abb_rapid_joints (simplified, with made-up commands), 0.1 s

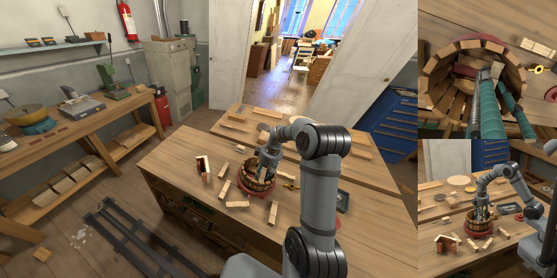R joints -4 -22 32 102 -15 54 -50, 557 170 93, 0 0 -100, 88 -48 0, 56. Torso joints 769. Base. Camera 15 210 761, 66 36 -66, 48 -88 0
MoveAbsJ [-3.6,-21.8,31.7,101.5,-14.5,54.4,-50.2], v10, fine, tool0;
g_MoveTo 55.9;
Set_torso [769.2];
Set_base [0.0,0.0,0.0];

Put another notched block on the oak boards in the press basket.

MoveAbsJ [-4.0,-21.2,27.5,98.2,-17.2,63.3,-53.2], v200, fine, tool0;
